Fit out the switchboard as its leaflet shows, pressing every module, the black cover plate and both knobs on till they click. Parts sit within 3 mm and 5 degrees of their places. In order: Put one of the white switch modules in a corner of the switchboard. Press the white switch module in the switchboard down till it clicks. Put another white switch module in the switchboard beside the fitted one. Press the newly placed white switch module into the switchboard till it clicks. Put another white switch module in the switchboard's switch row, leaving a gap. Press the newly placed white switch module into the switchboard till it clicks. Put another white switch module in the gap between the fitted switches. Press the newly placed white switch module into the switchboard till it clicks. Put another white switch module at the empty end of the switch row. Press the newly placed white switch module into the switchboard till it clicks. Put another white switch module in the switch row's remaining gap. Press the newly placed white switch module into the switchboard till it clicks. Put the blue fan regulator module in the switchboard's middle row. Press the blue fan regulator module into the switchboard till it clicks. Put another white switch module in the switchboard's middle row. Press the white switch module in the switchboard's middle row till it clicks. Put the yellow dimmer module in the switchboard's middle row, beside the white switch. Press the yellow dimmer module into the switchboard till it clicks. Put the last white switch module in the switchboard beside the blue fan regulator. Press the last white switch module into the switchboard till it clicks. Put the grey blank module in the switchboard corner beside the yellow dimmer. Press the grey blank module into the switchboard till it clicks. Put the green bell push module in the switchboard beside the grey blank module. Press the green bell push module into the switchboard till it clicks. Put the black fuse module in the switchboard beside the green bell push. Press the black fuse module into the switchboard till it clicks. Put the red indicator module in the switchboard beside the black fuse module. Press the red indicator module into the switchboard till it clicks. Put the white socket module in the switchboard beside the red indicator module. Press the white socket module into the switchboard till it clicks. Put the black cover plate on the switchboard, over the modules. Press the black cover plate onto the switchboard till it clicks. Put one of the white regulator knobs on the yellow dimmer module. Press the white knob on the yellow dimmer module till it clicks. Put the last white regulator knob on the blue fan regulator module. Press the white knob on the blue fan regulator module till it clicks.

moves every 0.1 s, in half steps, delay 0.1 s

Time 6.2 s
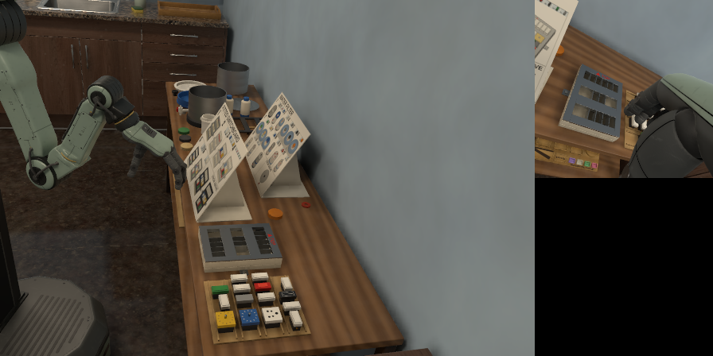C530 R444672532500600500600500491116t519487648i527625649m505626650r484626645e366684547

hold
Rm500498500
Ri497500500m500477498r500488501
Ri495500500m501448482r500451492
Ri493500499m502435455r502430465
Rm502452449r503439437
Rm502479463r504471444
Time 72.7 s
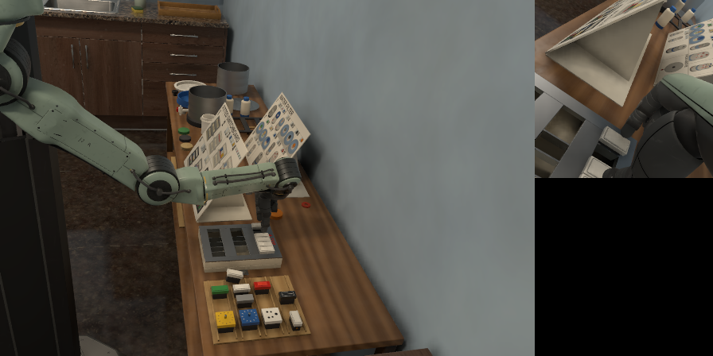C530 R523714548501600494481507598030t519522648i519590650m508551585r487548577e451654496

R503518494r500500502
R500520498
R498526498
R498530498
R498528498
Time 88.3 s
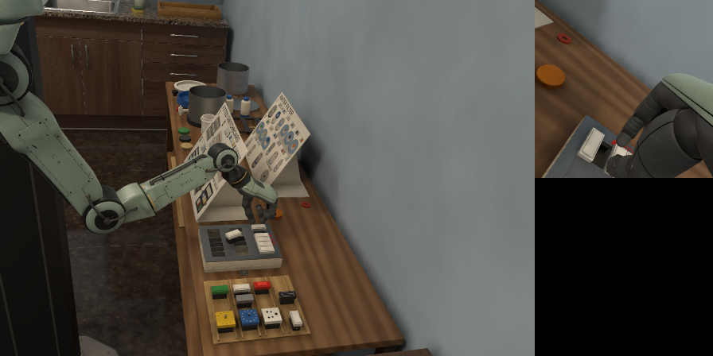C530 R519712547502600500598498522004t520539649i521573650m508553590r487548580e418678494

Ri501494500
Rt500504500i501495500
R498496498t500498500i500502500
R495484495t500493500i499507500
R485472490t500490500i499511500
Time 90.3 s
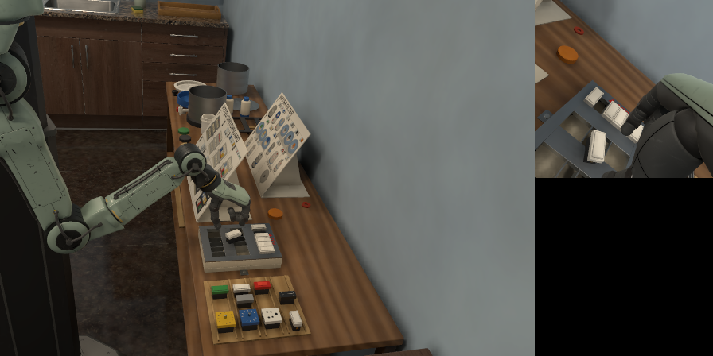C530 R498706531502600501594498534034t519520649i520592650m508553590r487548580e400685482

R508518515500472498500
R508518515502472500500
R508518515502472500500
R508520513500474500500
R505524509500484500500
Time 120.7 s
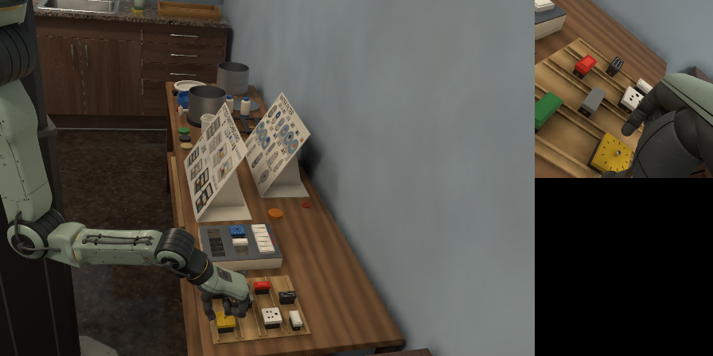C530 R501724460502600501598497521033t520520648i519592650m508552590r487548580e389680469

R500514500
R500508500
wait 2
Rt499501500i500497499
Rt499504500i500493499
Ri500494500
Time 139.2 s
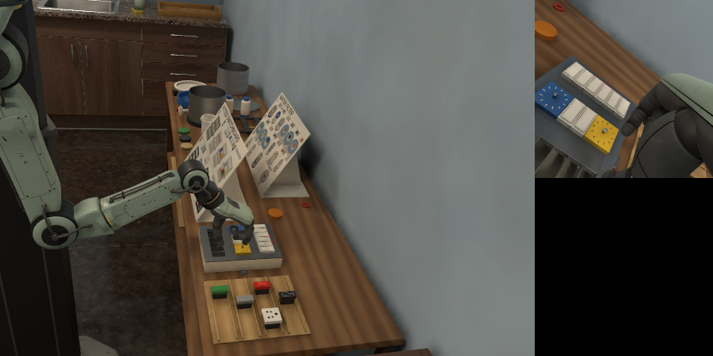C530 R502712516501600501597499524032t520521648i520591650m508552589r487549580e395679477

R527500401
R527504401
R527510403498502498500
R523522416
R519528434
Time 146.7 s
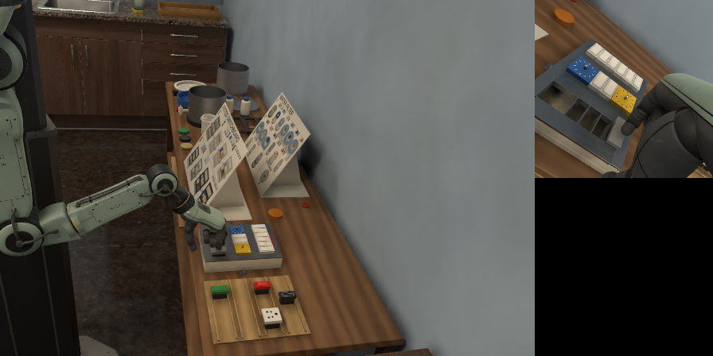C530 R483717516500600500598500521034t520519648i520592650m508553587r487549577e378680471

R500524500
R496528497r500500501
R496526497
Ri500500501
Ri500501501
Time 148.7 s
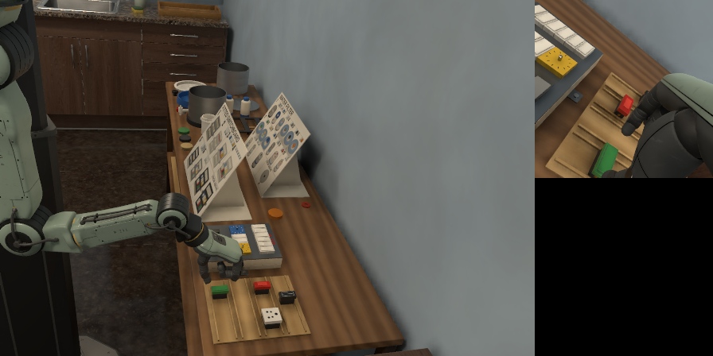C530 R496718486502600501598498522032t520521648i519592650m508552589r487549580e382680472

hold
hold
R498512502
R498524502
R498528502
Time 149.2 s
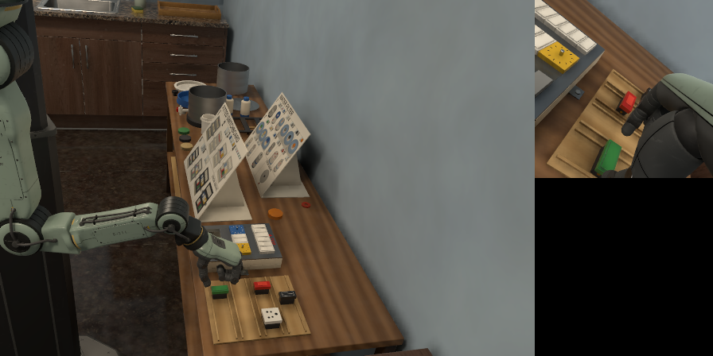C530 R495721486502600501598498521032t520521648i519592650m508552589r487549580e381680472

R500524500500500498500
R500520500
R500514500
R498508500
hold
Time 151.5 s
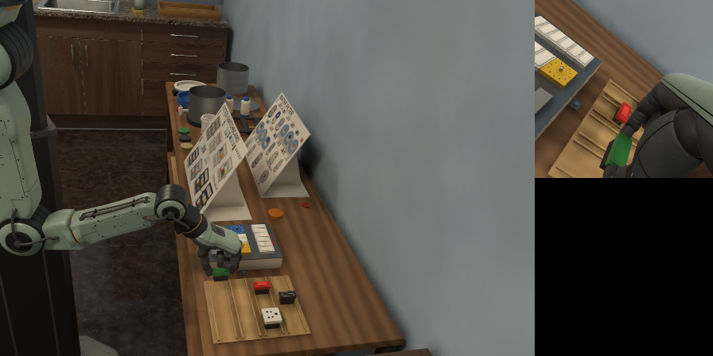C530 R495712489504600500598496521023t520527648i520585650m508552579r487549571e382680472

R490478587
R489490597m500501498r500501497
R488500601
R489510597
R490520577m500501499r499501499
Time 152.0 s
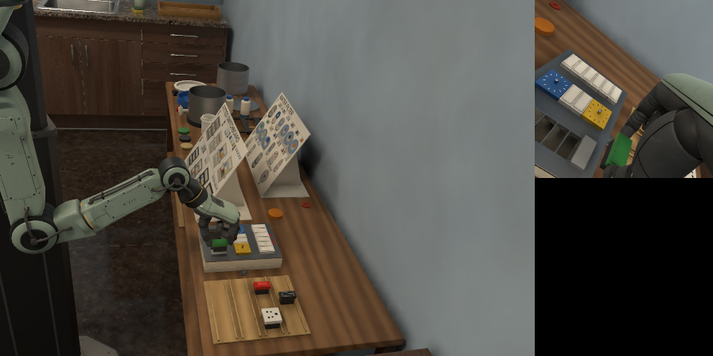C530 R492708515503600500598497521024t520527648i520585650m508553576r487551568e385680474

R493524552502498500500
R497522526
R499516508
R500508500
hold
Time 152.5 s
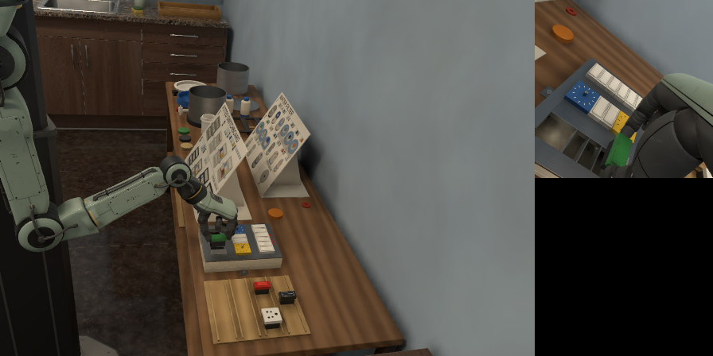C530 R491714525503600500598497522024t520527648i520585650m508554575r486551567e387680476

hold
R500500500
R500502500
R498508500
R498514502500502500500
R500520502
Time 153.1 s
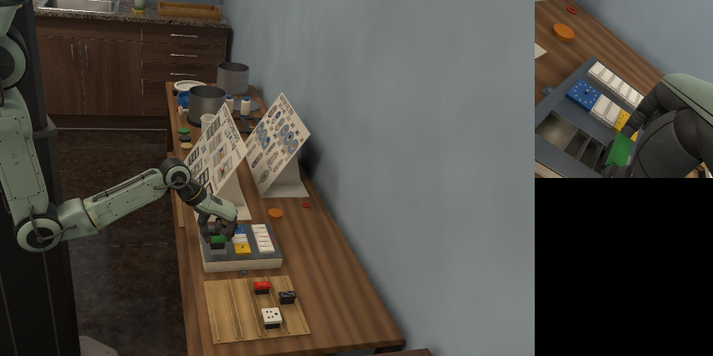C530 R490715525503600500598497522024t520527648i520585650m508554575r486551567e386680475

R500524500
R500528500
R500526500
R498518500
hold
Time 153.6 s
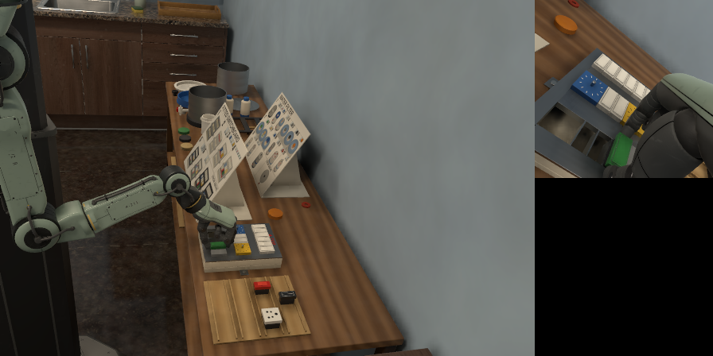C530 R491721525503600500598497521024t520527648i520585650m508554575r486551567e385680475

hold
R500504498t501510498i501491498
R500500498t500499500i500499500
Ri500501500
R500498500
R498496500t500499500i500501500
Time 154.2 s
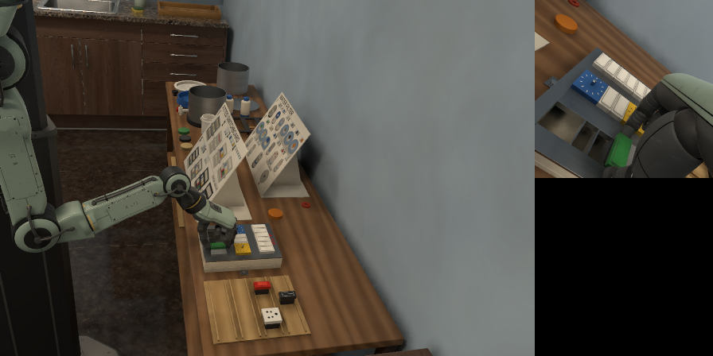C530 R491721525503600500598497521027t520525648i519586650m508554575r486551567e385680475

R498492500i500501500
R500478500t500496500i500504500
R496464497i500504500
R471472490499500504500i500503500m500499503r500499503
R450490481499500506500t500498500m500499507r501497507
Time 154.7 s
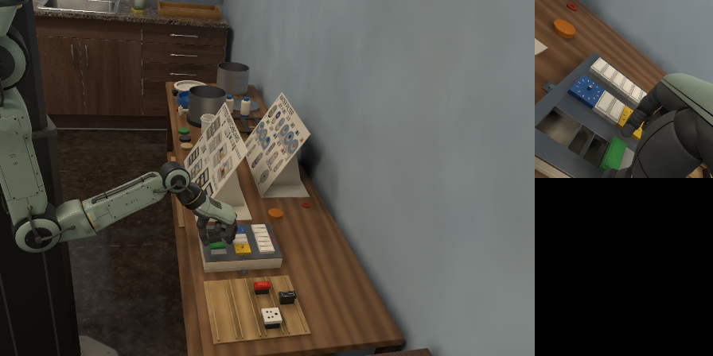C530 R490716525503600501598497521032t519522648i519590650m508554575r486551567e385680475

R458502484r501497508
R477510491i500501500m500500507r501498508
R492518497m500500507r500500506
R500524500m500499506
R500524500
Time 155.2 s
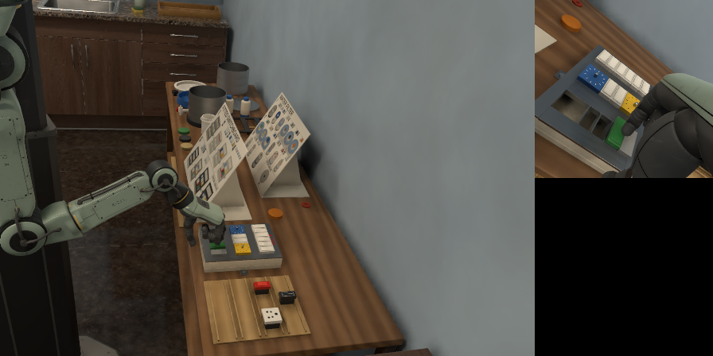C530 R482717522501600500598499521033t519520648i519592650m508553585r487548577e379680471

R496528499m500500502r500500501
R496526499
Ri501501501
hold
hold
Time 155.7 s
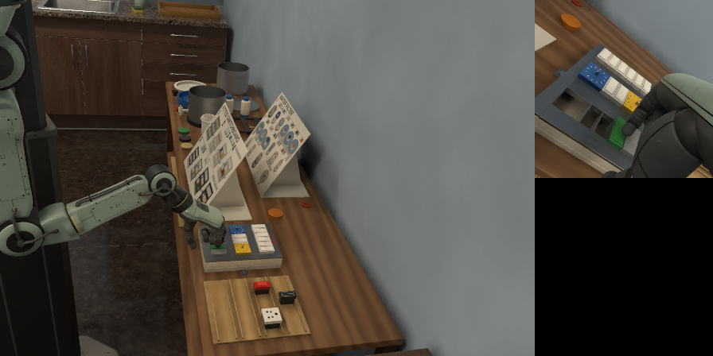C530 R482719522503600501598497521033t519520648i519591649m508553589r487548580e378680471

R498496500t500501500i501500501
R502476498
R521466491
R537472477
R558484461
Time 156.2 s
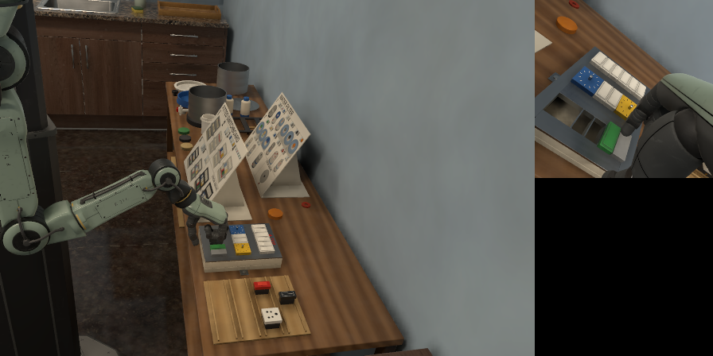C530 R485714520501600500598499521032t519521648i520591650m508553589r487548580e380680472

R579490452
R588494449
R588498447
R586498447
R586498447501500496500
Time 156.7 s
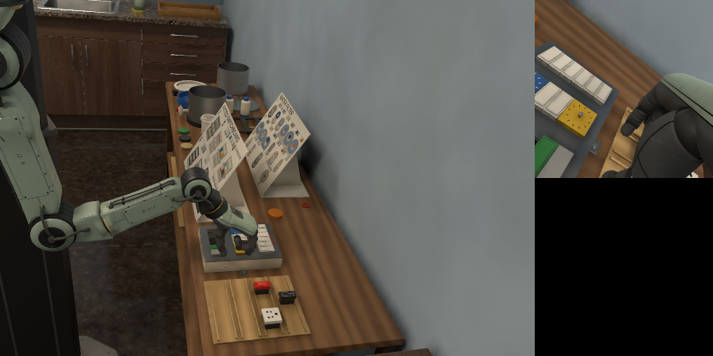C530 R507712506500600501598500521032t519521648i520591650m508553589r487548580e396679476

R586500447
R586502447
R586504447
R584510449499500496500
R572520457
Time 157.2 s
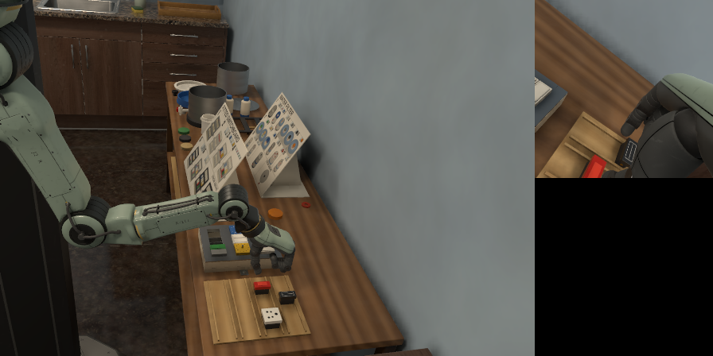C530 R531713491501600501598499522032t519521648i520591650m508553589r487548580e416674474

R557526467
R533526480
R511520493
R500512500
hold
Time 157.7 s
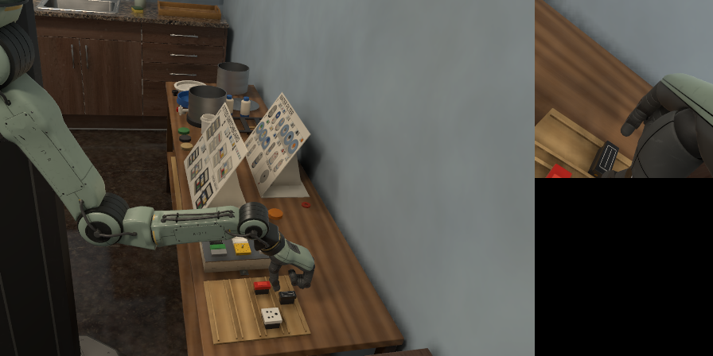C530 R541719485502600501598498522032t519521648i520591650m508553589r487548580e426669472

hold
hold
R502514502
R502526502
R500528500
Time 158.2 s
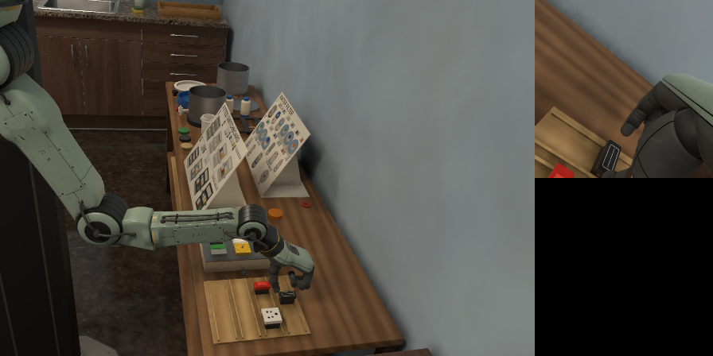C530 R542721485502600501598498521032t519521648i520591650m508553589r487548580e426669472

R500524500500500498500
R498520500
R500514500
R500508500
hold
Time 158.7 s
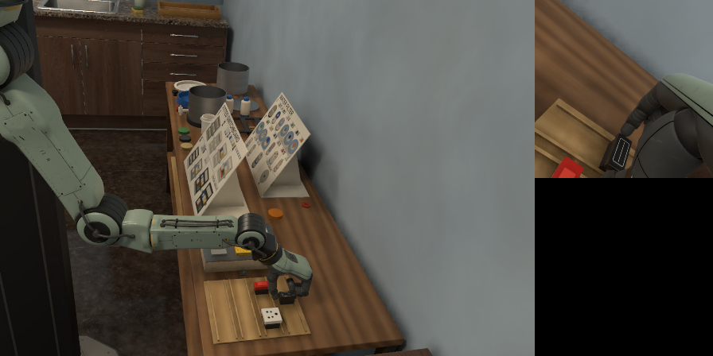C530 R542727485503600501598497521032t519521648i520591650m508553589r487548580e425669472

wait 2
Rt500503500i499496500
Rt500505500i499494500
Ri500494500
Rt500504500i501493500
Rt500499500i500497499
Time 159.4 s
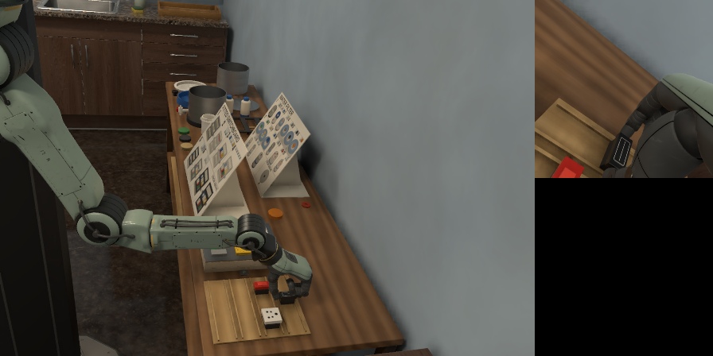C530 R542727485503600501598497521027t519524649i519587650m508553589r487548580e425669472

Rt501507499i501491498m500500498r500500499
Rt501515497i502485496m500499496r500500496
Rt502521496i503482496
R500484500m500500496r500500496
R500456500i502482496m500500496r500500497
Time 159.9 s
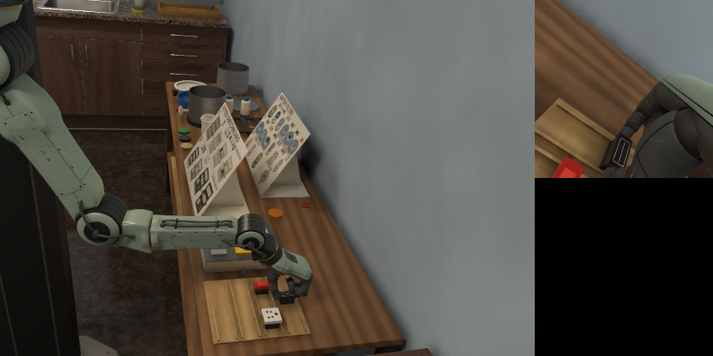C530 R542727485503600501598497521024t520525648i520584650m508552586r487548576e425669472

R496438503m500500496r500500497
R489436509m500500496r500500497
R475446519m500500496r500501497
R459456535
R445468551m500500497r500501497
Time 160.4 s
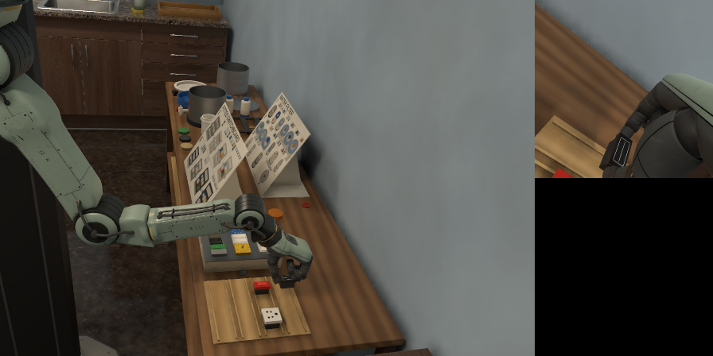C530 R539712487503600501598497521024t520526649i520584650m508552580r487549572e423670473

R433482560
R427492563m500501498r500501498
R425498565
R425502565m500502499r500502499
R427502563
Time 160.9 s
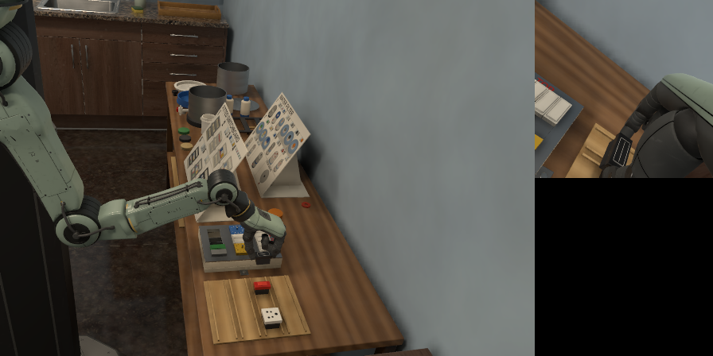C530 R521707503504600500598496521024t520526649i520584650m508553577r487550568e409676477

R427500563
R427502565
R427506565
R427510563
R438516554
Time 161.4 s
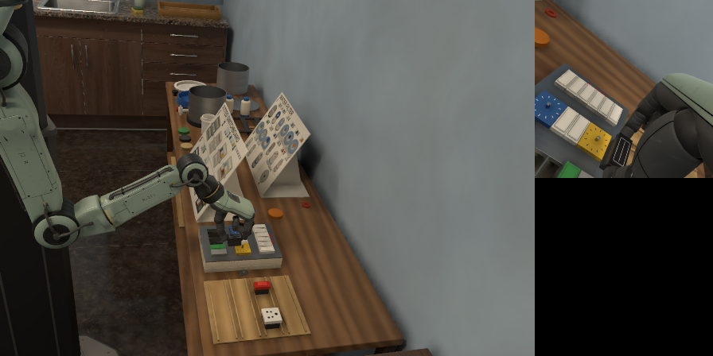C530 R500708521503600500598497521025t520526649i520584650m508554576r487552568e395679478

R454522538
R473524523
R488520511
R497514504502498502500
hold
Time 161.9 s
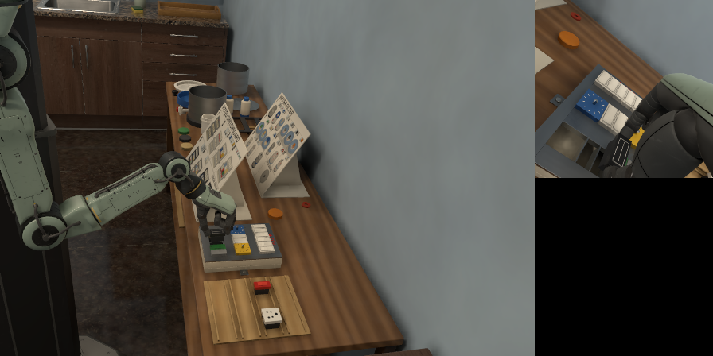C530 R489713530503600500598497521025t520526649i520584650m508554576r487552568e388680477

hold
hold
R502506498500502500500
R502514498
R502520498
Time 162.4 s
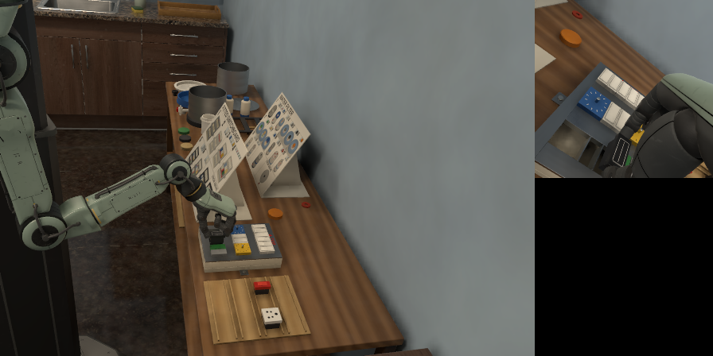C530 R490715530502600501598498521025t520526649i520584650m508554576r487552568e388680477

R500524500
R500526500
R500526500
R498518500
hold
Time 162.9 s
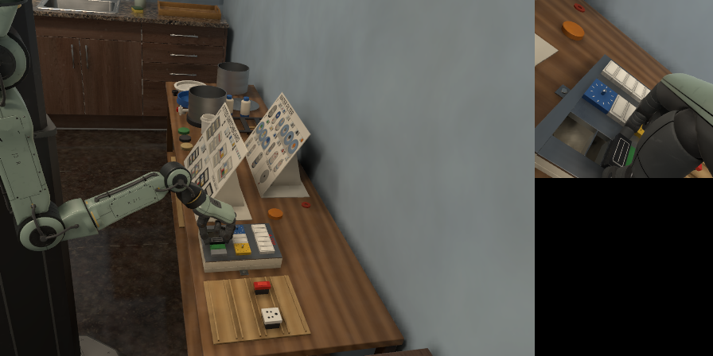C530 R490721530502600501598498521025t520526649i520584650m508554576r487552568e387680476

hold
R500502498t501514497i502486497
R500500498t500505499i500495499
R500498500t500499500i500501500
hold
R500496500t500499500
R500492500i500501500
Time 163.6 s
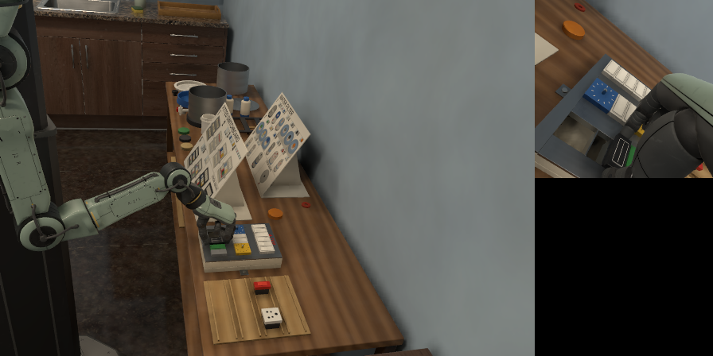C530 R490721530502600501598498521028t520524649i520586650m508554576r487552568e387680476

R500478500t500497500i500503500
R496468497t500494500i500507500m500499504r500499503
R469474490500500502500t500496500i500506500m500498508r500499506
R446490483499500506500t500499500m500498509r500499506
R453502486m500499508r500499506
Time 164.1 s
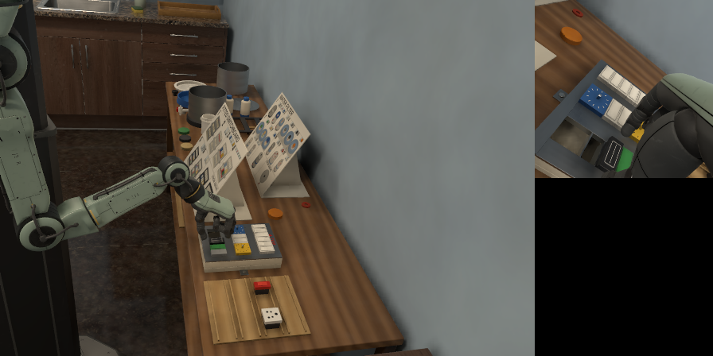C530 R487716529502600501598498521035t520519649i520592650m508553580r487551571e385680475

R475510493m500500506r500498505
R492520497r500498505
R500526500
R500524500
R496528497r500500501
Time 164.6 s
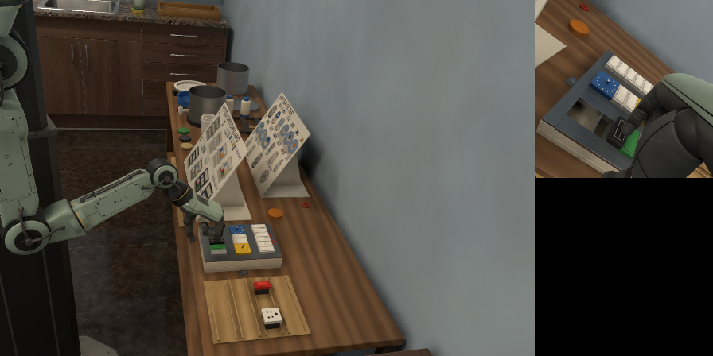C530 R481718527501600501598499521033t520520649i520591650m508552589r487548579e380680472

R496528497
hold
hold
hold
R498494498t499501500i500501501
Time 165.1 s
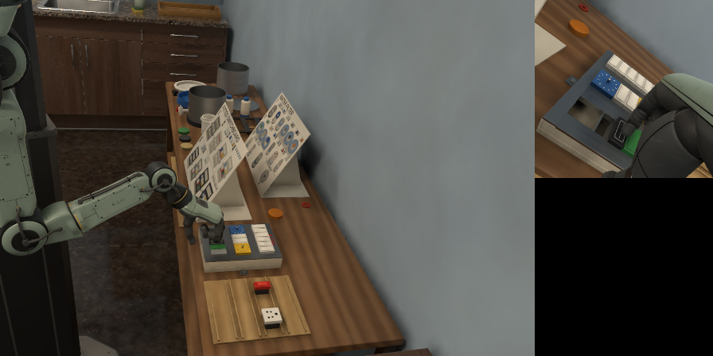C530 R481719527503600501598497521033t520520649i519591649m508552589r487548580e379680471

R501474496
R515466490
R527472477i500499500
R550482460500502500500
R568490447
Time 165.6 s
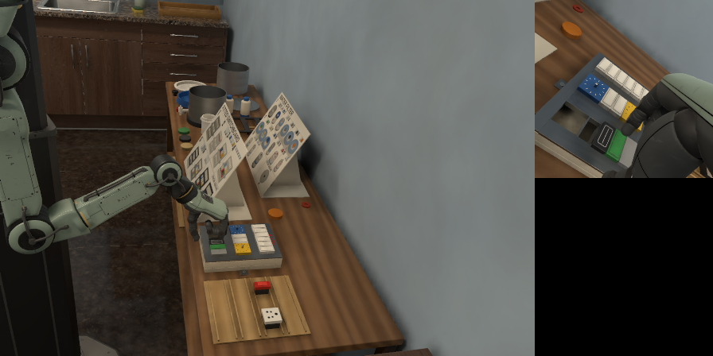C530 R485713524500600501598500521033t519521649i519592650m508552589r487548580e382680473

R578494442
R579498440498500498500
R577498438
R575500437
R577504440500502498500
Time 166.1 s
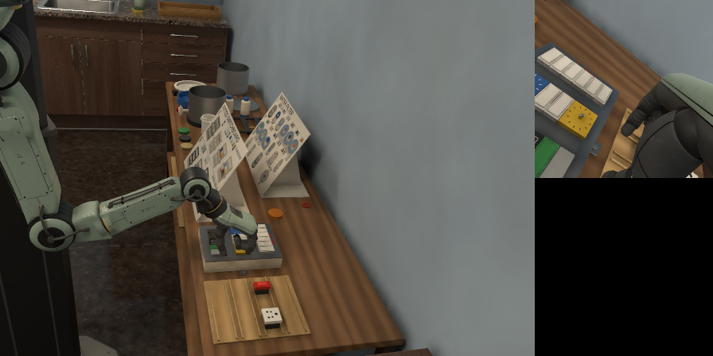C530 R506712507501600501598499521032t519521649i519591650m508552589r487548580e395679476

R574510443
R563520450499502496500
R547528462
R527526477
R509520491
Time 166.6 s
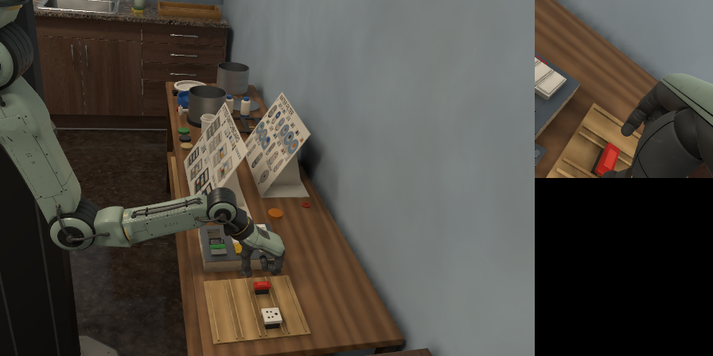C530 R523717493502600501598498520032t519521649i519591650m508552589r487548580e409676475

R502510500
hold
hold
hold
R500514500
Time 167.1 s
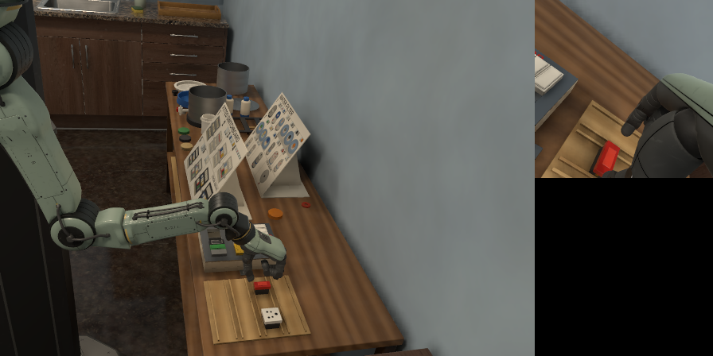C530 R524719493502600500598498520032t519521649i519591650m508552589r487548580e409676474

R500526502
R500528502
R500524500
R498520500
R500514500
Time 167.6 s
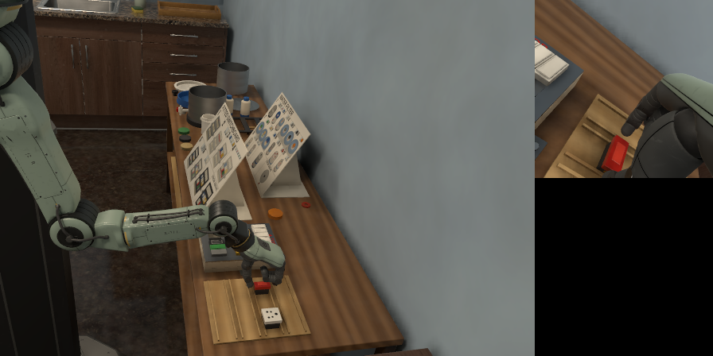C530 R524725493502600500598498520032t519521649i519591650m508552589r487548580e409676474

R500508500
hold
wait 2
Rt500503500i500495500
Rt500505500i500494500
Ri500494500
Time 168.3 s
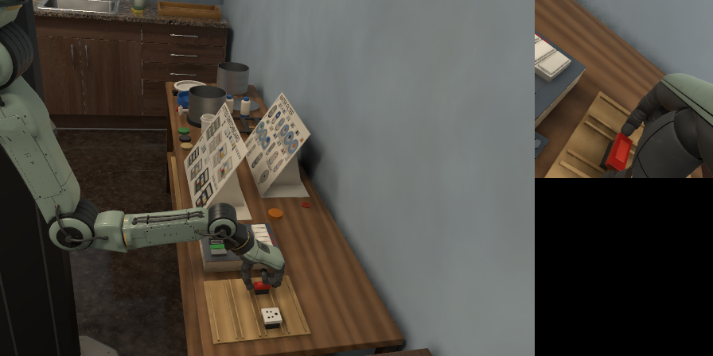C530 R524727493503600500598497519031t519521649i519591650m508552589r487548580e408676474

Rt500504500i500494500
Rt501500500i500497500
Rt501507499i501491498m500500499r500500498
Rt501515497i502484496m500500496r500500496
Rt501520496i503481495
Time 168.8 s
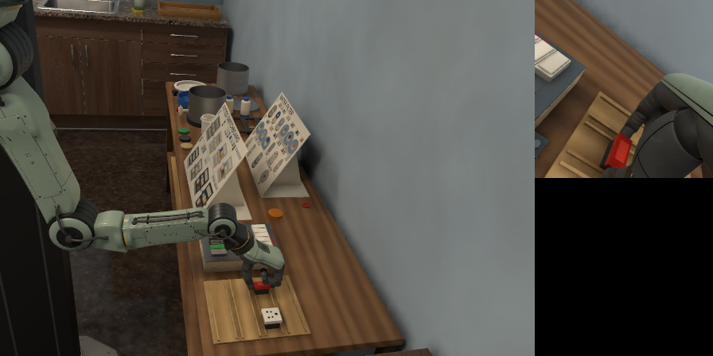C530 R524727493503600500598497519026t520524649i520585650m508552589r487548579e408676474

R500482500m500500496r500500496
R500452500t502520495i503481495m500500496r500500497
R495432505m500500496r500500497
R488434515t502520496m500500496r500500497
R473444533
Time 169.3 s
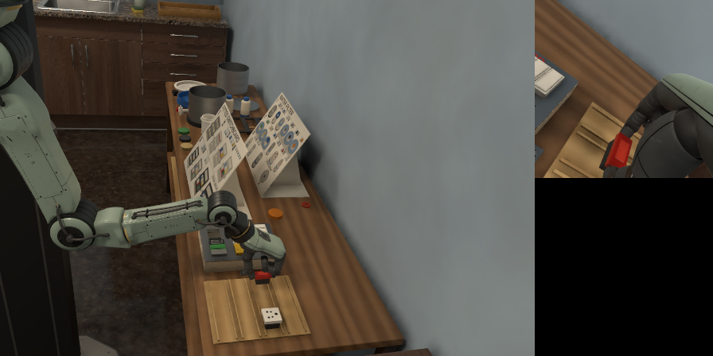C530 R523716494503600500598497520024t519526648i520584650m508552582r487549573e409676474

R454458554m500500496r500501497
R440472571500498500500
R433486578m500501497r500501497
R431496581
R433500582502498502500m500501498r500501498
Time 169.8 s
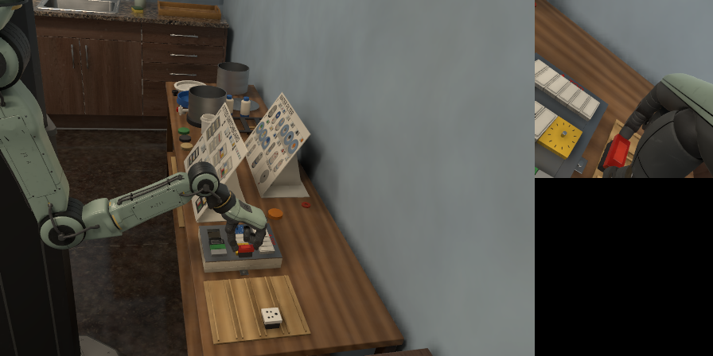C530 R509708511504600500598496520019t520529648i520580649m508553577r487550569e401678477

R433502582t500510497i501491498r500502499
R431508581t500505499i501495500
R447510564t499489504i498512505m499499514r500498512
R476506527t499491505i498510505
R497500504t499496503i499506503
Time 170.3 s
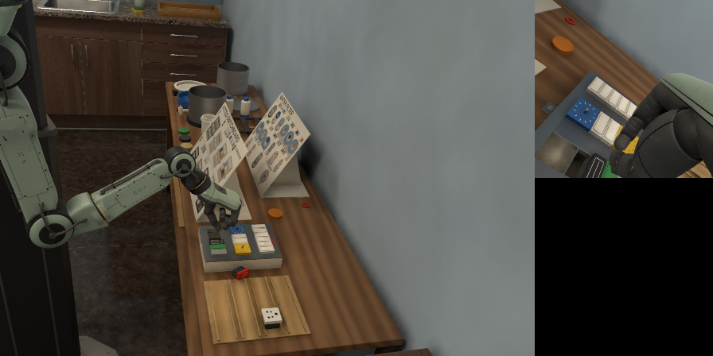C530 R492709531503600500598497521000t520542647i522570648m508552582r487549574e391679479

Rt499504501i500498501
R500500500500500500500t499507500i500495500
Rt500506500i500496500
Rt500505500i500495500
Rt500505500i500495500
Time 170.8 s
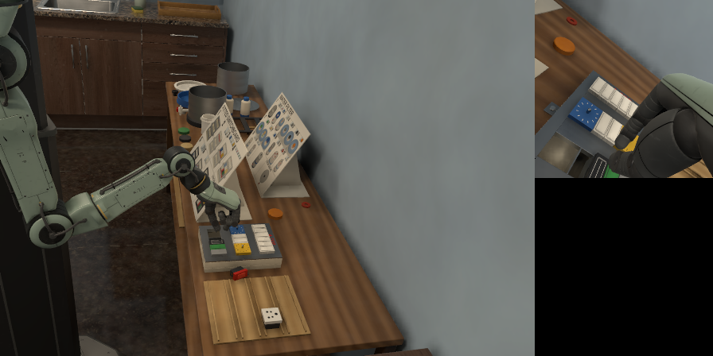C530 R492709531503600500598497521000t519545649i522569650m508553589r487549580e391679479

R503500496t500497500i500502500
R512502483508494501500t500492500i499507500
R522502469516488504500t500488500i499511500
R530502456521482507500t500488500i499512500
R535500448525480507500t500488500i499512500
